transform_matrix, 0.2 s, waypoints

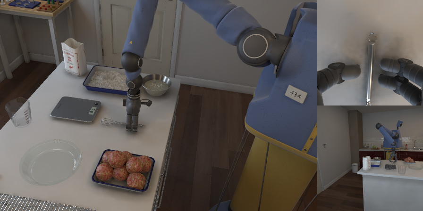R 257 -679 906, 1 -1 -100, 83 56 0, 29, tips 0 -26 158, 15 25 160, -15 24 160. Base. Camera 1093 -18 1890, -66 -41 -62, -57 82 6
matrix: -0.557 0.830 0.013 0.257 0.830 0.558 -0.013 -0.679 -0.018 0.004 -1.000 0.906; gripper: 0.029; thumb: 0.000 -0.026 0.158; index: 0.015 0.025 0.160; middle: -0.015 0.024 0.160
base: 0.000 0.000 0.000

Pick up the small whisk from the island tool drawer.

matrix: -0.557 0.830 0.013 0.256 0.830 0.558 -0.013 -0.679 -0.018 0.004 -1.000 0.903; index: 0.015 0.024 0.160; middle: -0.015 0.025 0.160
